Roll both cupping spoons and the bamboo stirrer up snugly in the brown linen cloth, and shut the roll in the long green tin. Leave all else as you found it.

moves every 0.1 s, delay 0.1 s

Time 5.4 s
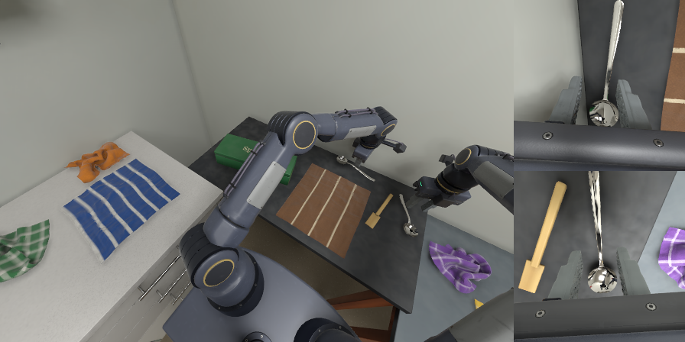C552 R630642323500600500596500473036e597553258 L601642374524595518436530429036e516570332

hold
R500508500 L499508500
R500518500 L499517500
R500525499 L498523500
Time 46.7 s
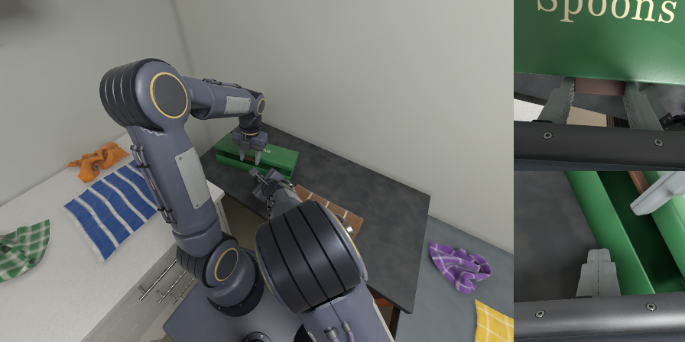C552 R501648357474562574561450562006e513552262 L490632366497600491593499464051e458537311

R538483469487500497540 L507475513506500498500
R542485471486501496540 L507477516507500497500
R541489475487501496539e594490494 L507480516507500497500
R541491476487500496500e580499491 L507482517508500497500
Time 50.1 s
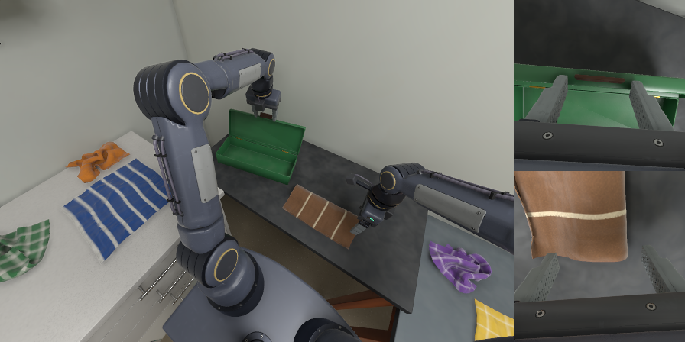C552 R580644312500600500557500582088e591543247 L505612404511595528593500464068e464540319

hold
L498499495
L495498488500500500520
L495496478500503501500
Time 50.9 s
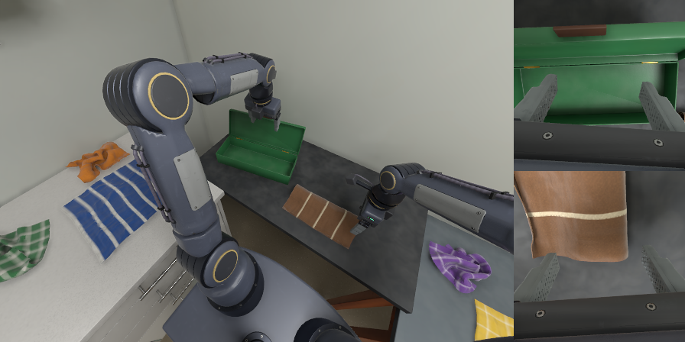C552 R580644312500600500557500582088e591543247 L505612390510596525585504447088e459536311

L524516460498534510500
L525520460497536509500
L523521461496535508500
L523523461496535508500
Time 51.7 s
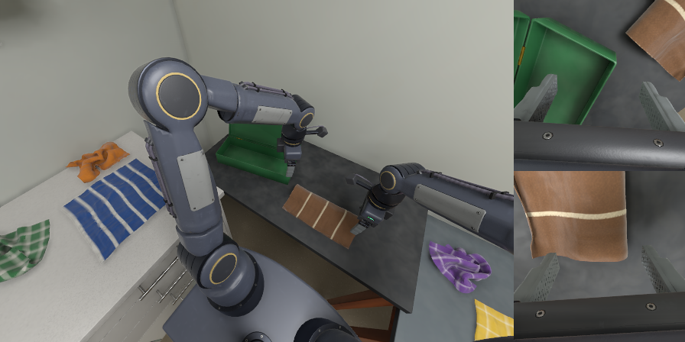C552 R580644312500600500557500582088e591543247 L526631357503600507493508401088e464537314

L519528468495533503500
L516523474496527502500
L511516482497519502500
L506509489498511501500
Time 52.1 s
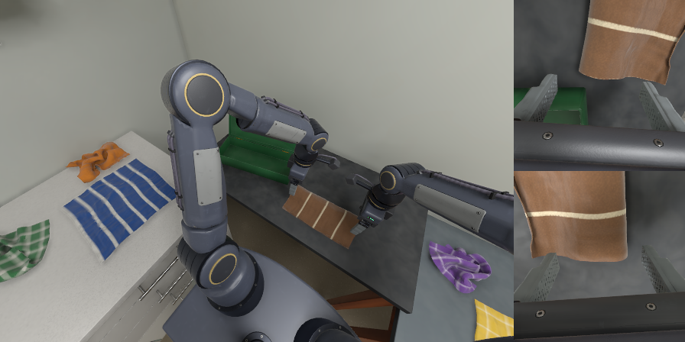C552 R580644312500600500557500582088e590543247 L533641345501600501453501412088e472540320

L502503495499504500500
hold
hold
hold
hold
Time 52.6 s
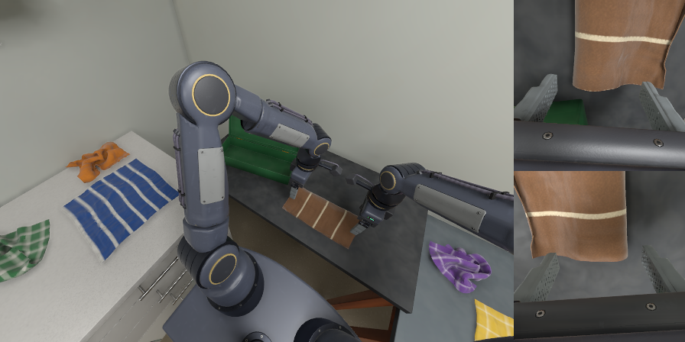C552 R580644312500600500557500582088e591543247 L535644343500600499444499417088e474541322

hold
L499499500
hold
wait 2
R500504499 L500504499
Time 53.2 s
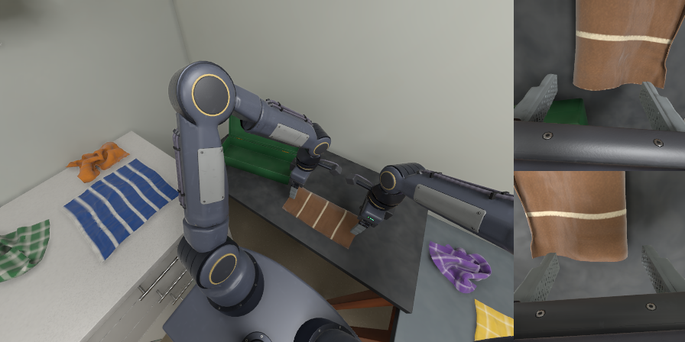C552 R580644312500600500557500582088e591543247 L535644343500600499445499417088e474541322

R501510500 L500511499
R501517501 L500517500
R501522501499499500500 L500521500
R501521501 L500521499
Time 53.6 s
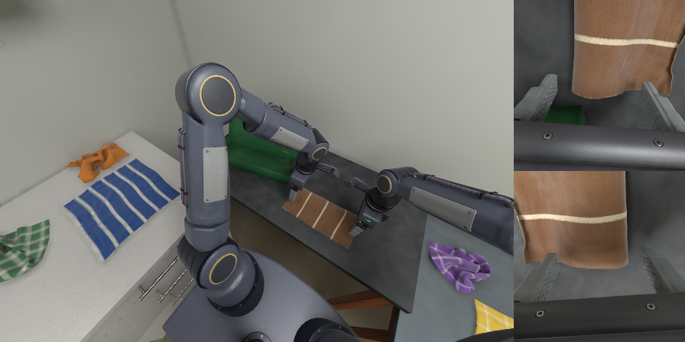C552 R580648312500600500557500582088e591544249 L535648343500600499445499417088e476543324

R501517500 L500518499
R501512499 L499512498
R500506499 L499505499
R499503500501499500500 L500502499
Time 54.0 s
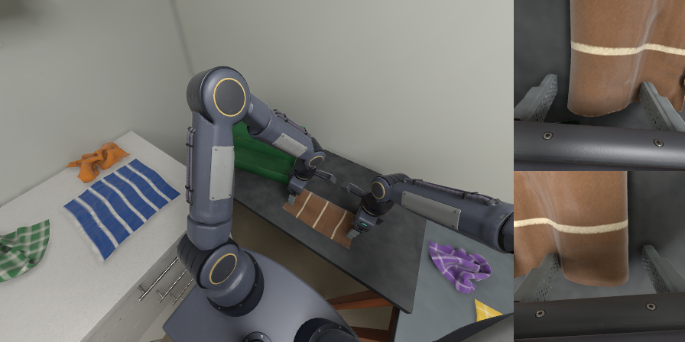C552 R581656313499600499556501583088e593547254 L535656343500600499445499417087e479545327

R500503500501499500482 L500502499501500500483
R499502499
R499501499501500499464 L500502498500500499465
R499501499 L500501498
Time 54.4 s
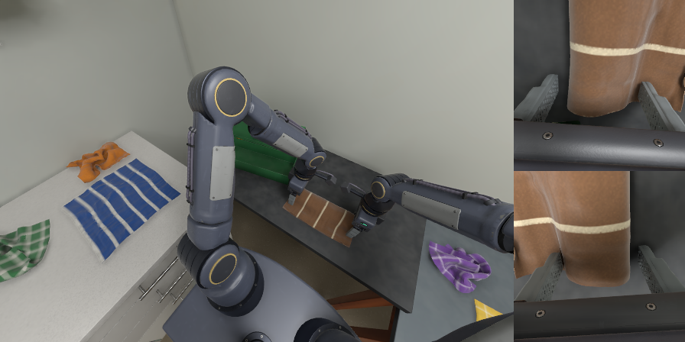C552 R581656313499600499555501583073e593548254 L535656343499600499445499417078e480545327

R498501499501500500468 L499501498501500499463
hold
R499501499501500499490 L500501498501500500490
R498501499501500499490 L500501498501500500490
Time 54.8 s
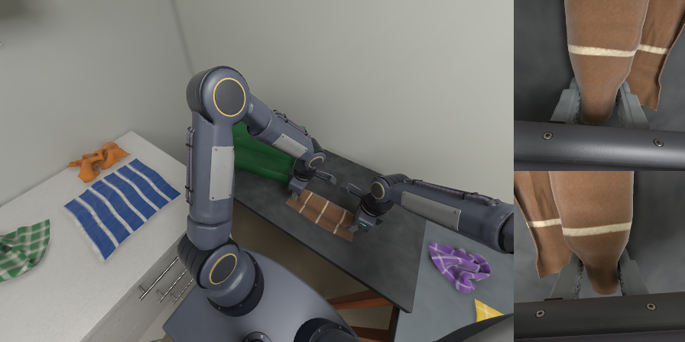C552 R580656313499600499555501583029e593547254 L535656342499600499445499417032e480545327

R498501499501500500490 L499501498500500499490
R498501498500500500490 L499501498500500499490
R498501498500500500490 L499501498500500500490
R499501498500500500493 L499501498501500500492
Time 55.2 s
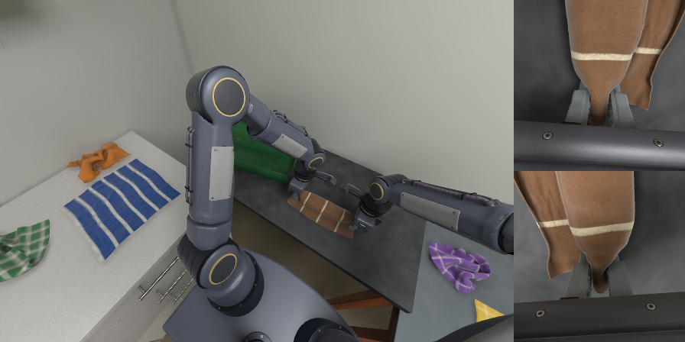C552 R579656312500600499555501583010e592547254 L535656342500600499445499417015e479545326

R500501499501501500495 L499501498500500500492
L499501499500500500493
hold
hold
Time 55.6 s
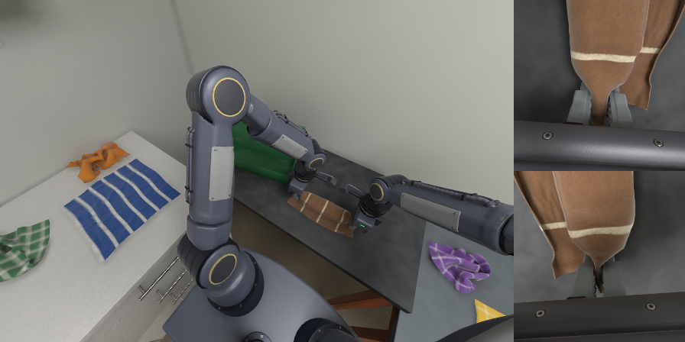C552 R579656312499600500556500583006e592547254 L535656341499600499444499417014e480545326

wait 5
R500498499500499499500 L499498499
R500494499 L499493499
R500482499 L499482499501500499500
R499470499 L499470499
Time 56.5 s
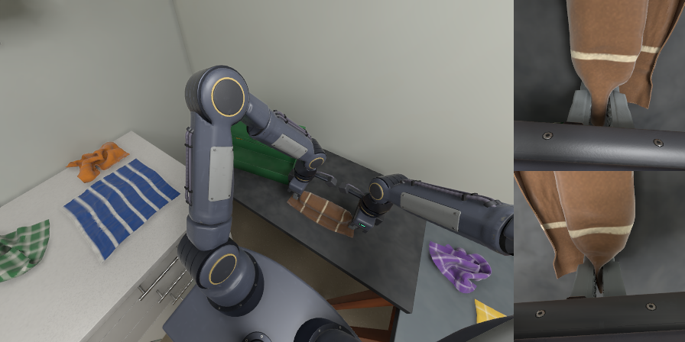C552 R579655312500600500555500583006e592546253 L535655341499600499445499417014e479544325

R496461501502499498500 L495461500503499498500
R493456504504498497500 L491456501505497497500
R488456507507497495500 L486456503507497496500
R485459512510496494500 L482459506509496495500
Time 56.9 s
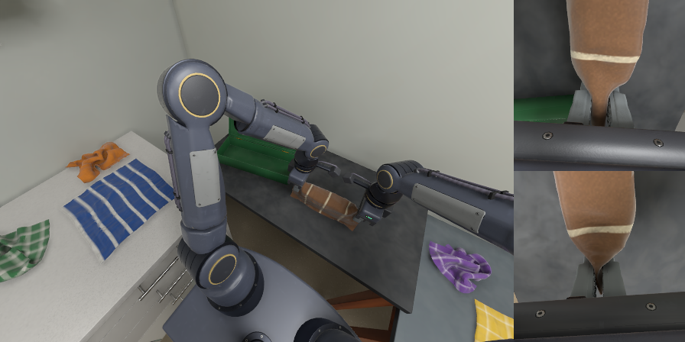C552 R578639313502600503554496584006e588541245 L533639341503600504446505416014e469538317

R480470522511496493500 L476470515510496494500
R476482531511496493500 L472482525510496493500
R474493539510496494500 L470493533511496494500
R472497543511495494500 L468497536511495494500
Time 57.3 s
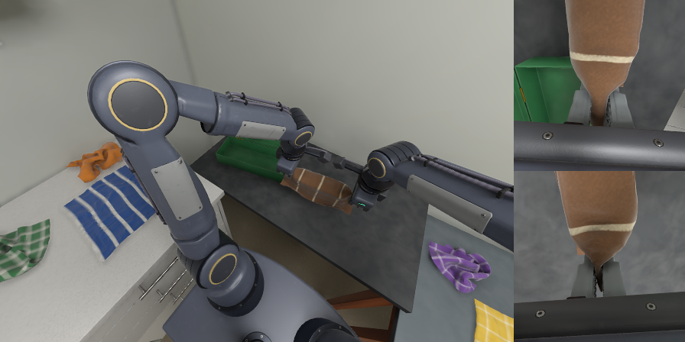C552 R570626322511598518548478585006e583538243 L524626348511598518452521415014e455534305

R472500543512495494500 L468499536511495494500
R471500543512496494500 L468499536512496494500
R472500543512496495500 L468499536512496495500
R472499543512496495500 L468499537512495495500
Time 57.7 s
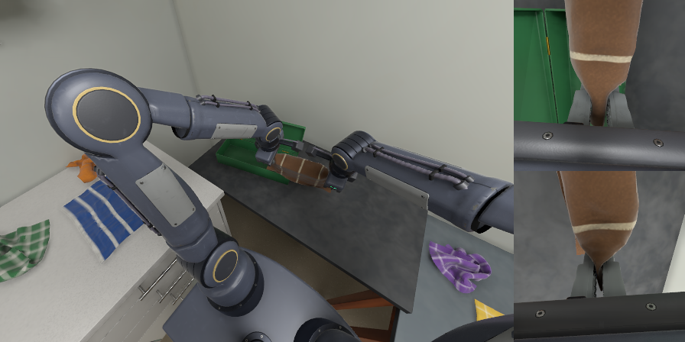C552 R557626341518592535540461583006e575540255 L510626364518592535460539417013e448534297

R472499543511496495500 L469499537510496496500
R472500543509497496500 L469499537509497497500
R471500543506498498500 L469499538506498497494
R470501540504498499500 L469500537503499498494
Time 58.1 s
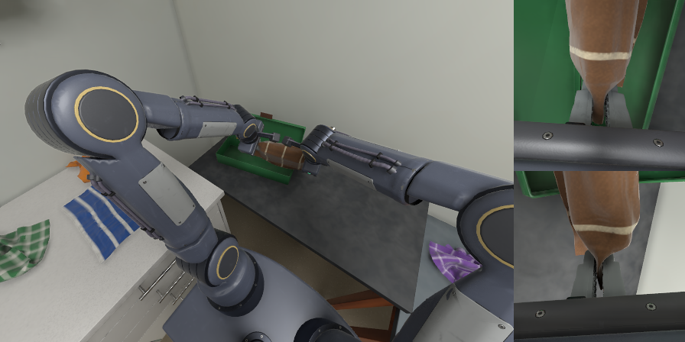C552 R545626360521584549532446578006e565544267 L496626380521584550468554422011e447534296

R468505533 L468505533502499500494
R467511526 L467511527
R470519519 L469519519
R476526511 L476525510
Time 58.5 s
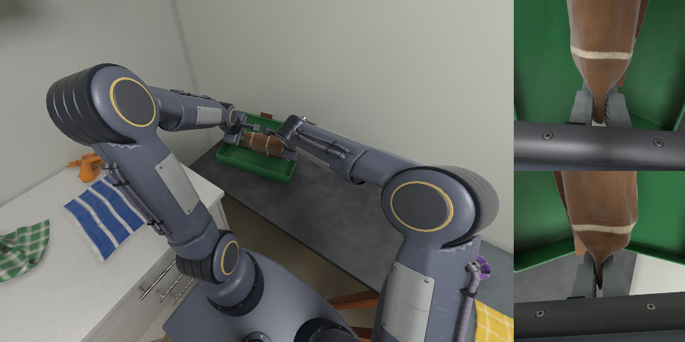C552 R531629375521583552530444577006e554554280 L482629395521583552469556423011e449535303

R486529502 L487528502
R495527496 L494527496500500500500
R497523491499500501500 L497523490498500501500
R495518487496500502500 L496518487496500502500
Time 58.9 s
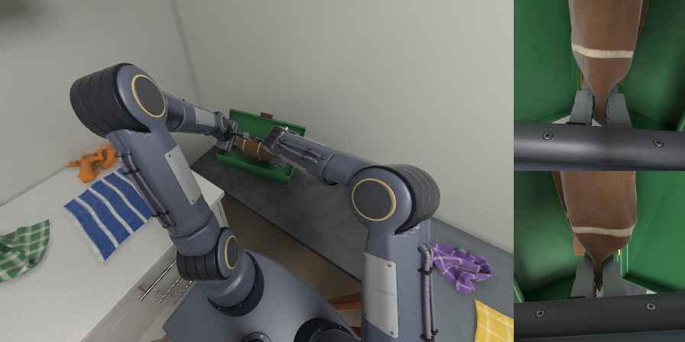C552 R524641378521583552530444577006e548560285 L475641397521583552469556423011e448539311

R494516484491500504500 L495516484491500504500
R494515483485500506500 L495515483485500506500
R496515486479500509500 L495514486479500508500
R497514490477500510500 L496513490476500510500
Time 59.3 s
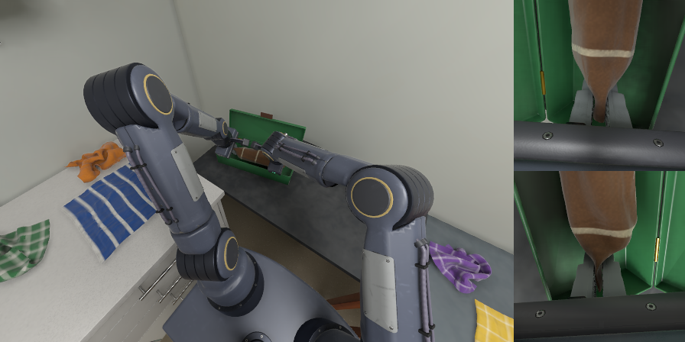C552 R521649372517590540533457584006e550564288 L473649392516590541467544416011e450540314

R498511494480500509500 L498510494480500509500
R499507497486500506500 L500506497487500506500
L500502498494500502500
R500500497498500501500 L500500498498500501500
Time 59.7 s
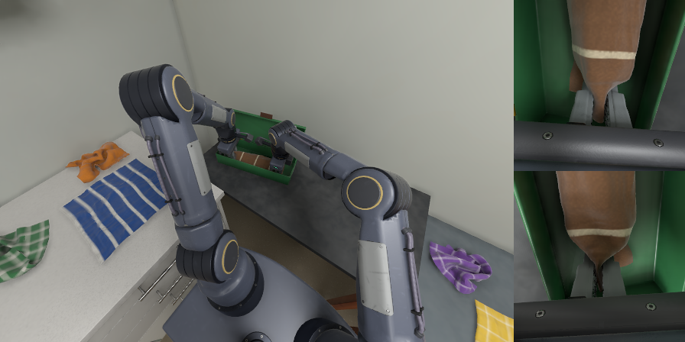C552 R520654369505599513537486592006e553575294 L471654389505599513463514408011e456544323

hold
hold
hold
R500499499 L500499499
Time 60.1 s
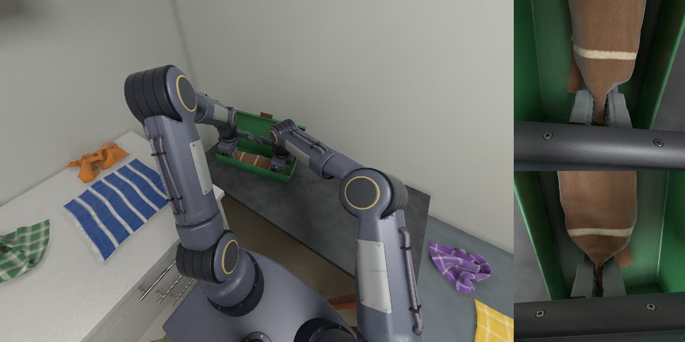C552 R520654369505599511537488592006e553576295 L471654389504599511463512408011e456544324

R500499499500500500534 L500499499500500500529
hold
hold
hold
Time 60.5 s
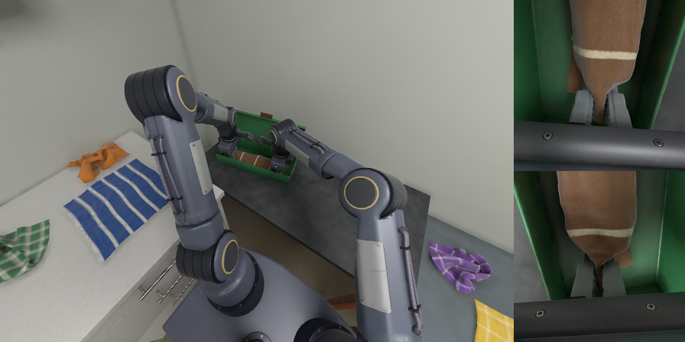C552 R520654369505599511537488592009e553576295 L471654389504599511463512408011e456544324

hold
hold
R501497499 L500496499
R501492499 L500492499
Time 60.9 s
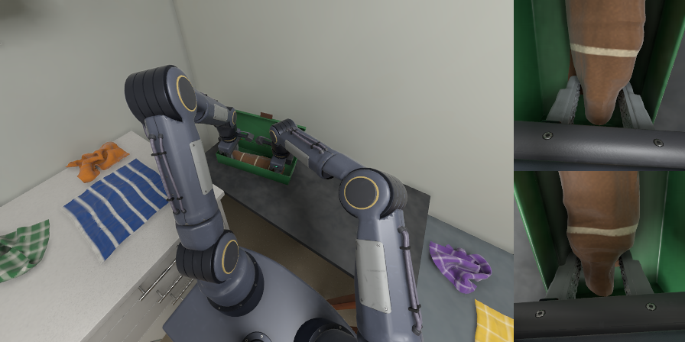C552 R520654369505599511537488592040e553577295 L471654389504599511463512408040e456544324

R500484499 L501484498
R499474498 L501474498
R503466496 L502465499500498500528
R509461493 L504460499500494499500
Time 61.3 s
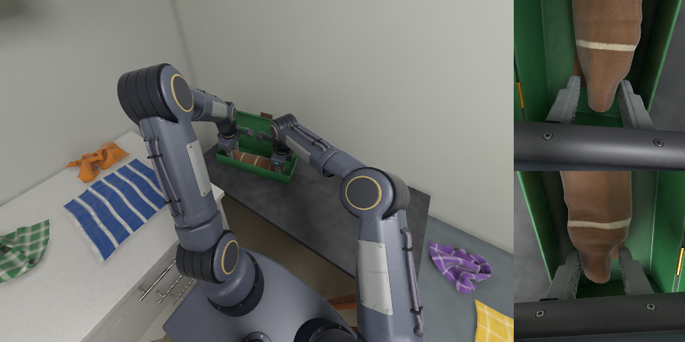C552 R520648369505599511537488592040e552574294 L471647389504599511463512408040e455542320

R520464484e520478486 L511459499501486497500
R534472474 L519463500502476496500
R544477468 L526466502502468494500
R546481465 L528469503501465493500
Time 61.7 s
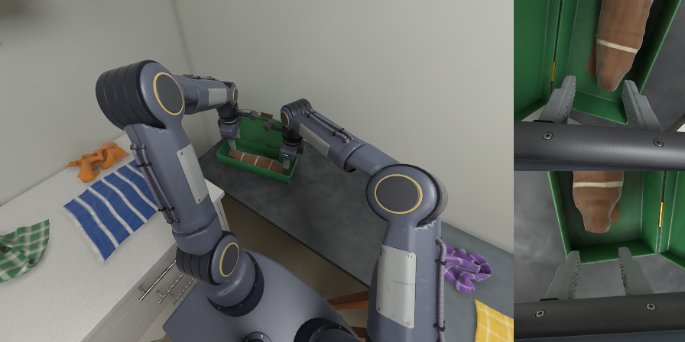C552 R529633363505599511537488592040e562564287 L476631390505599514484515402057e455538313

R538486470 L528471505501463492500
R525491480 L529472508501463491500
R513495489 L529473510501462491500
R505498495 L530474511501462490500
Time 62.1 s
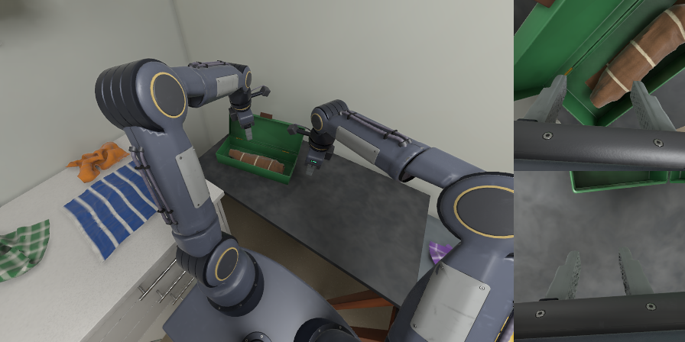C552 R545627352504599511537488592040e574554275 L488618393508598519539515409068e457537311

L528475513500464490500
L527478516500465490500
L523483516500470491500
L517488513500478493500
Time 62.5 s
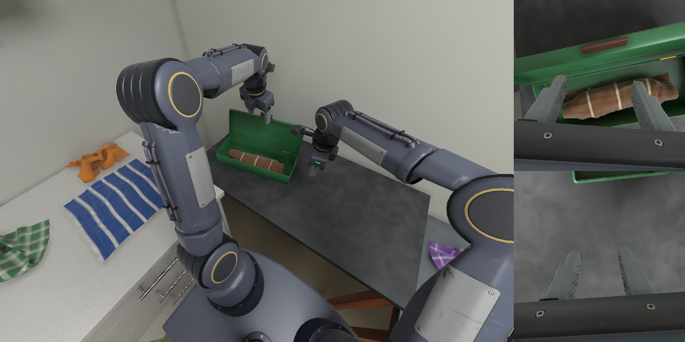C552 R546626351505599511537488592040e575553274 L500607399510596525582506443068e463537314

L509493507501488496500
L503497502501495498500
hold
hold
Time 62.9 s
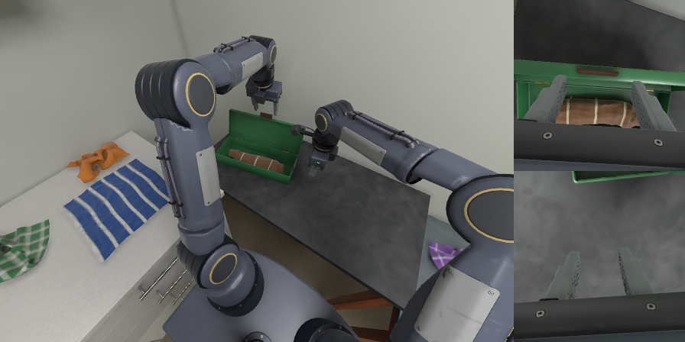C552 R546626351505599511537488592040e575553274 L505604403511596527593500463068e467538316

hold
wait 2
R501499498 L501498498
hold
L501499498
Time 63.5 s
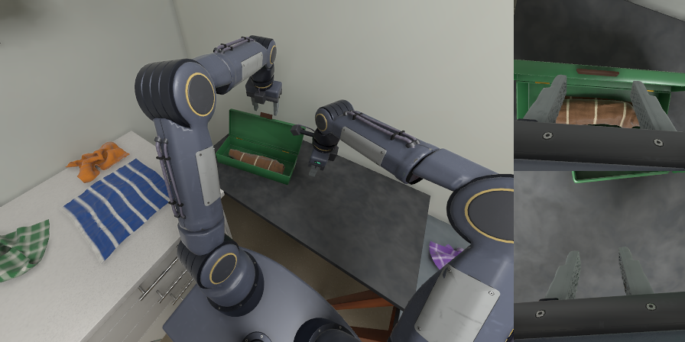C552 R546626351505599511537488592040e575553274 L505604403511596528593500463068e467538316

hold
hold
L501503500
L501508502
L501513504
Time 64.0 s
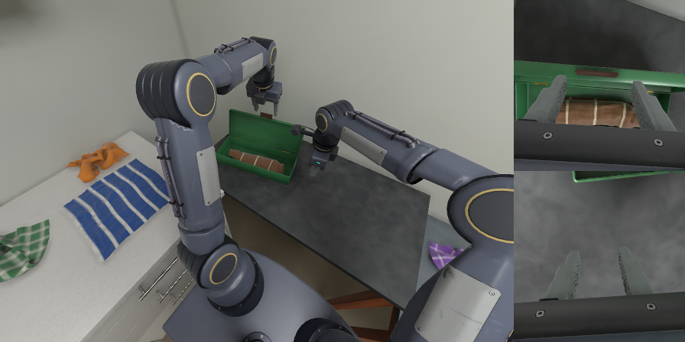C552 R546626351505599511537488592040e575553274 L506605404511595528593500463068e467538316

L501515505
L502513505500499500500
L502510503
L500504501
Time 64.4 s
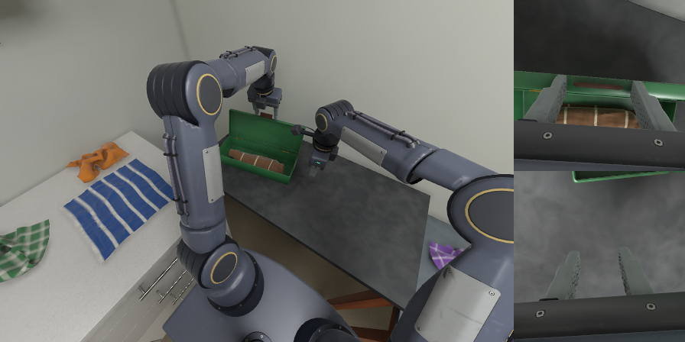C552 R546626351505599511537488592040e575553274 L506612406511596527593500464068e469540319

hold
L500500498500500500497
hold
L500500498
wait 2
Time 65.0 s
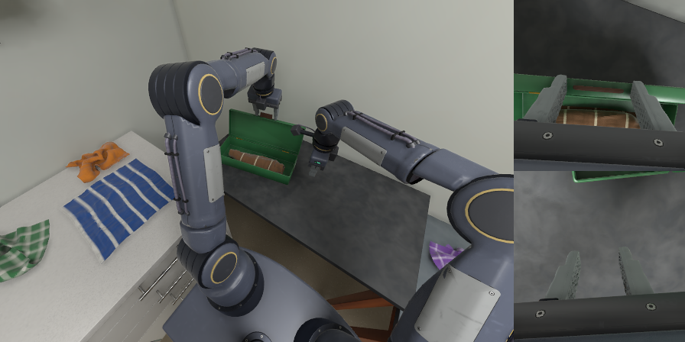C552 R546626351505599511537488592040e575553274 L506612407511595528593500464068e469540320

L500500498500500500497
hold
L500500498500500500497
hold
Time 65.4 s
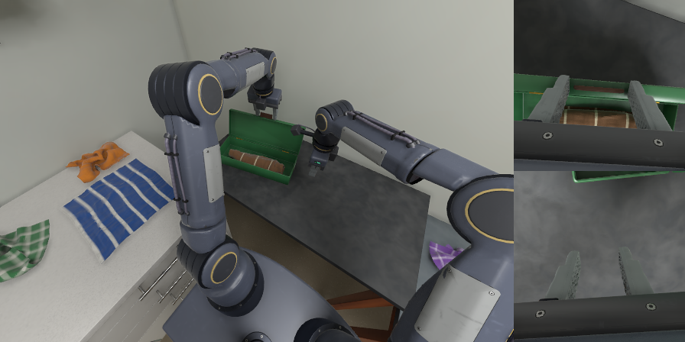C552 R546626351505599511537488592040e575553274 L506612407511595528593500464062e469540320

L500500498500500500497
hold
L500500498500500500497
hold
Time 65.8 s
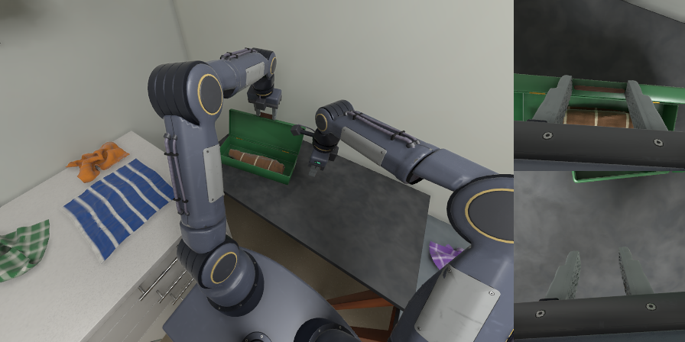C552 R546626351505599511537488592040e575553274 L506612407511595528593500464057e469540320

L501500498500500500497
hold
L501500498500500500497
hold
hold
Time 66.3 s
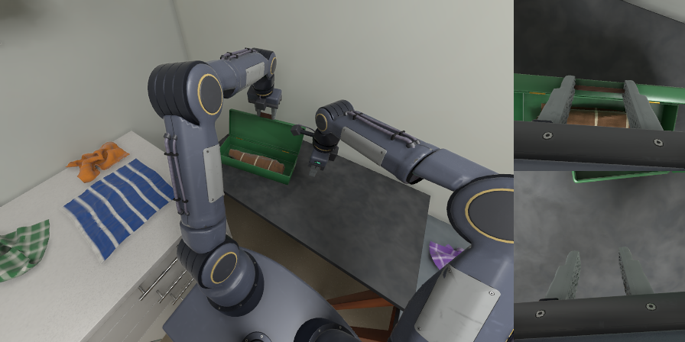C552 R546626351505599511537488592040e575553274 L506612407511595528593500464051e469540320

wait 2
L498498491498500501500
L494496483495500502500
L490495473493500503500
L488496466492500504500
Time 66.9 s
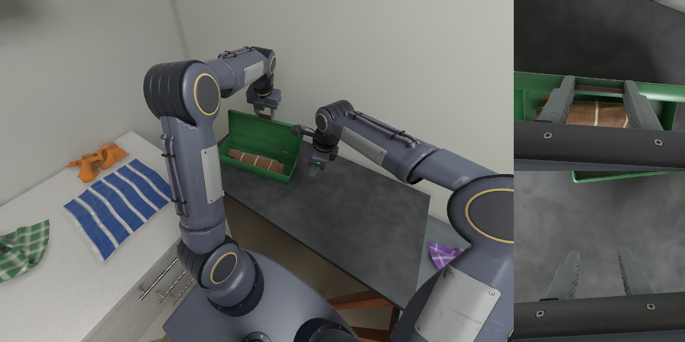C552 R546626351505599511537488592040e575553274 L504611403509597524593500464051e468539318

L487499464491500504500
L486503464491501504500
L487507466492501503500
L487511467493500503500
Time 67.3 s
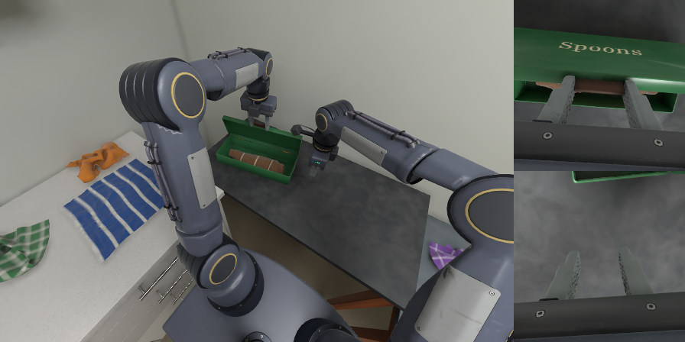C552 R546626351505599511537488592040e575553274 L498612388504599511593500463051e464537313

L488515469494500503500
L489518471496500502500
L491521474500500500500
L492523477506500498500
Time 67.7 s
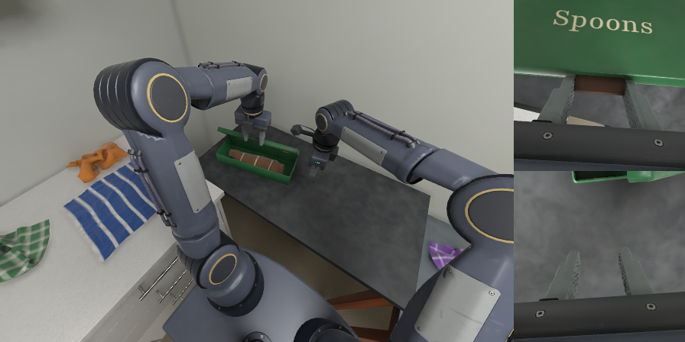C552 R546626351505599511537488592040e575553274 L493620375502600504593500463051e459535308

L493524482514499495500
L494523486519500493500
L495522489520500492500
L497518493518500493500
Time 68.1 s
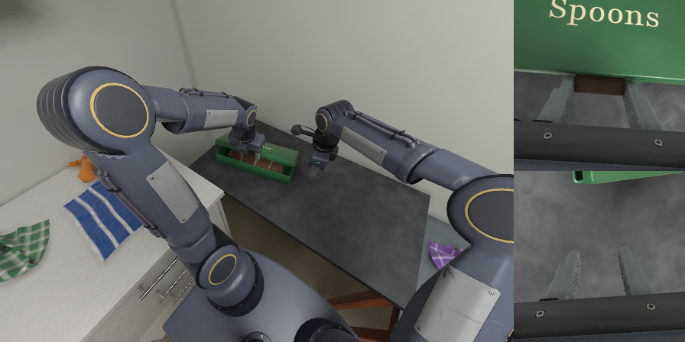C552 R547626351505599511537488592040e575553274 L491631368510596526593500463051e450534298

L499513496513500495500
L500508497508500497500
L501504497504500498500
hold
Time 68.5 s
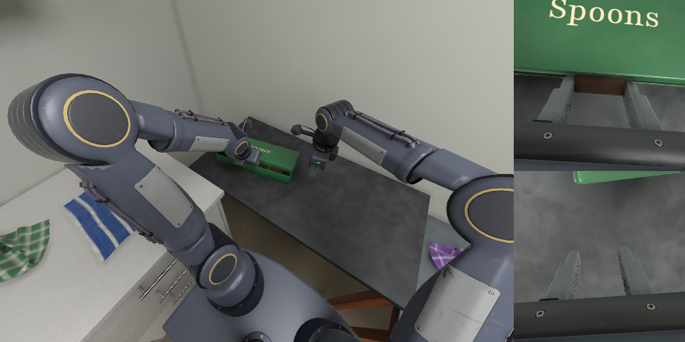C552 R547626351505599511537488592040e575553274 L490636367516589542593500463051e446534293

hold
L500499498500500500500
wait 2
L500501499501500500490
L500503498502500500490
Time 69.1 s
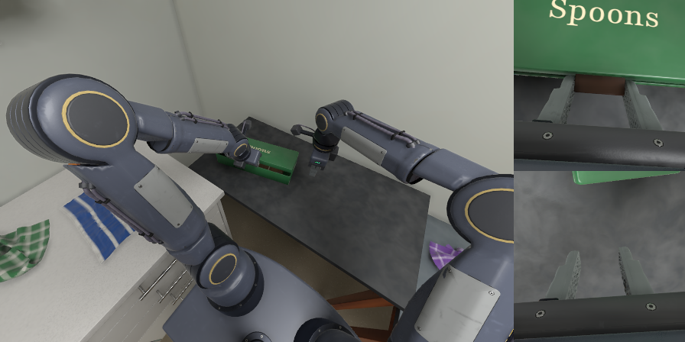C552 R547626351505599511537488592040e575553274 L490637367517589543593500463051e445534293

L499506499504500499490
L499508498505500498500
L499510498505499499500
L500510497504500499500
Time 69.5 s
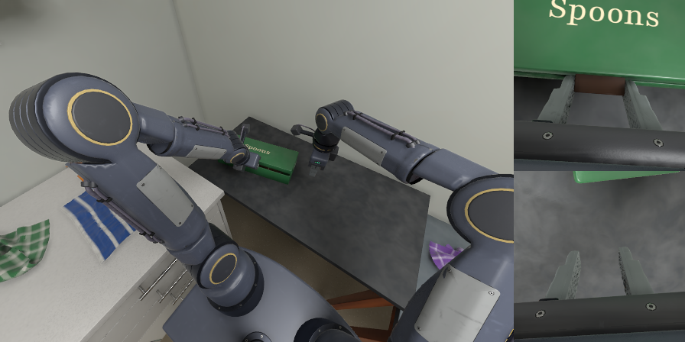C552 R547626351505599511537488592040e575553274 L490639367519585548593500463050e446534294

L500508497503500499500
L501507497501500499500
hold
L501504497499500500500
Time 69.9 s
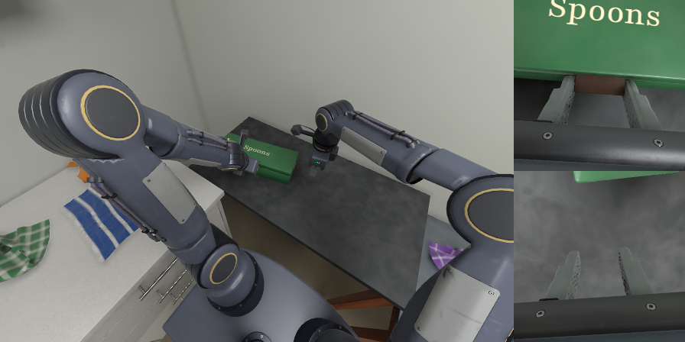C552 R547626351505599511537488592040e575553274 L490642367520582553593501463050e448534295

hold
hold
L501501497
L501499497499500500518
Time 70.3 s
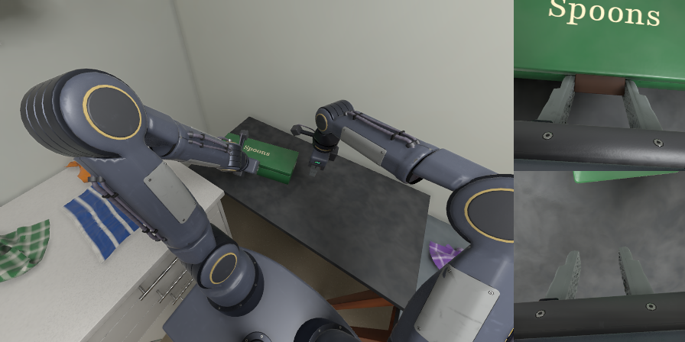C552 R547626351505599511537488592040e575553274 L490642367521582553593500463050e448534296

L501499497
hold
hold
hold
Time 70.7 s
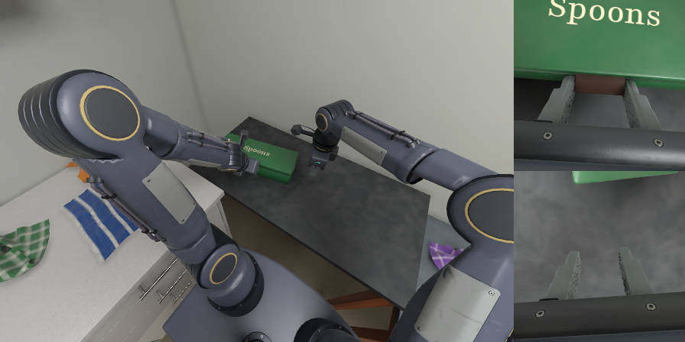C552 R547626351505599511537488592040e575553274 L490642366520582553593500464056e447534295

hold
L500498499
L499494496
L497489492
